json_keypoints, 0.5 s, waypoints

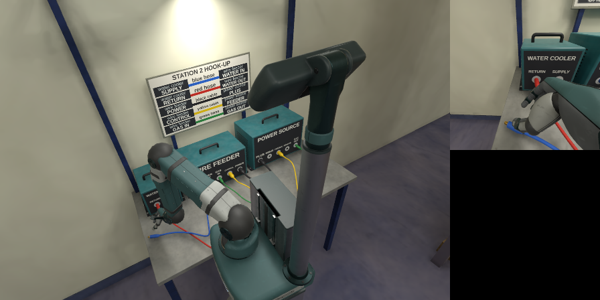R 355 -434 956, 63 -8 -77, -21 -98 -6, 16, tips 15 25 124, 16 67 125, 6 43 74. Base. Camera 220 466 1977, -25 -76 -59, -92 38 -10
{"arm": {"points": [278.9, -423.5, 1048.6, 358.7, -416.3, 957.5, 351.3, -451.0, 955.3], "thumb": [15.4, 24.8, 124.0], "index": [15.5, 67.4, 124.8], "middle": [6.1, 43.1, 73.7]}, "base": [0.0, 0.0, 0.000]}

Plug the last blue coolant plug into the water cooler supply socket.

{"arm": {"points": [255.0, -412.8, 1007.0, 335.0, -408.3, 915.9, 326.4, -443.1, 913.7], "thumb": [15.4, 24.8, 124.7], "index": [15.5, 68.6, 125.5], "middle": [6.1, 43.2, 74.2]}, "base": [-0.1, 0.0, 0.000]}
